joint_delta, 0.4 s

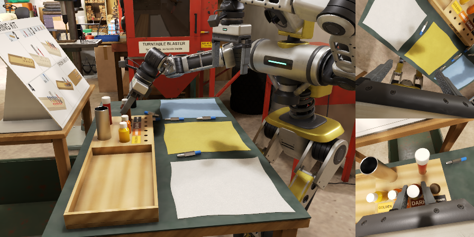R joints 70 43 -59 98 -136 96 -114, 572 -268 106, 52 -24 -82, -42 -91 0, 33. L joints 126 16 -88 95 -54 98 -98, 342 7 275, 0 0 -100, 0 -100 0, 110. Torso joints 306. Base. Camera 937 634 453, -51 -78 -37, -83 55 -1

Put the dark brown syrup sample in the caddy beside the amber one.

R489503495504493490506490 B500500500
